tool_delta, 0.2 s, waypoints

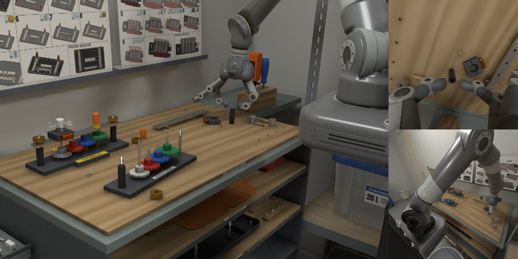R 147 423 1519, -6 100 2, -94 -7 34, 26, tips 0 -26 158, 30 125 157, 0 23 160, -30 124 157. Base. Camera 1375, 1 32 95, 100 -4 0

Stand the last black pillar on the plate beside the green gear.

R500499517500499499501t500499500i500500500m500500500r500500500 B500500501
